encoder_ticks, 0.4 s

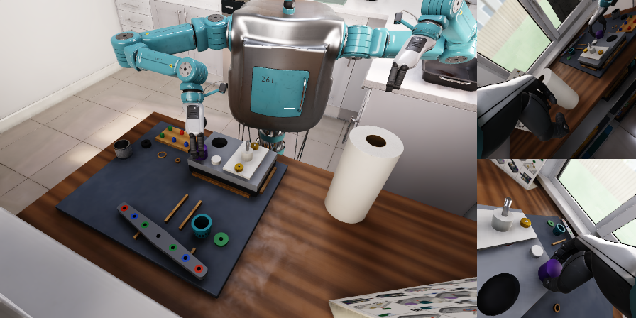R joints 88 64 -83 132 53 -73 66, 457 -218 100, 1 3 -100, 99 12 2, 35, tips 15 22 124, 24 72 126, 6 72 125. L joints 127 89 -77 134 109 -85 22, 329 298 280, 0 0 -100, -87 50 0, 12, tips 17 -27 106, 18 -66 108, 7 -43 74. Torso joints 306. Base. Camera 1066 -28 650, -72 -9 -68, -14 99 2
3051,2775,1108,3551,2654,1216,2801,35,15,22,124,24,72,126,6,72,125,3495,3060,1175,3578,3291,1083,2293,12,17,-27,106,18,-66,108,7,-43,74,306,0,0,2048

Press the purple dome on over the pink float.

3041,2774,1105,3546,2645,1223,2800,20,16,37,121,23,65,124,6,65,123,3494,3057,1174,3576,3290,1084,2293,13,17,-27,107,18,-66,108,7,-44,74,306,0,0,2048
